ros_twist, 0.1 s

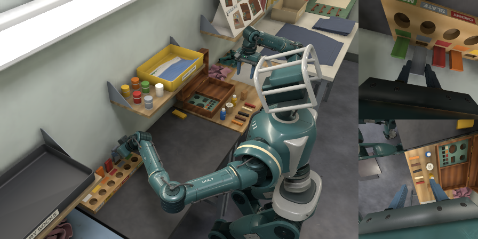R 311 -304 1082, 0 -1 -100, 100 -1 0, 58. L 632 309 905, 71 0 -70, 0 100 -1, 35. Base. Camera -134 1045 1958, 40 -65 -65, -85 -52 0

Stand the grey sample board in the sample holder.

right_twist: {linear: {x: 0.000, y: 0.000, z: 0.000}, angular: {x: 0.00, y: 0.00, z: 0.00}}
right_gripper: {position: 0.058}
left_twist: {linear: {x: 0.002, y: -0.002, z: -0.010}, angular: {x: 0.00, y: 0.00, z: 0.00}}
left_gripper: {position: 0.024}
cmd_vel: {linear: {x: 0.000, y: 0.000}, angular: {z: 0.00}}
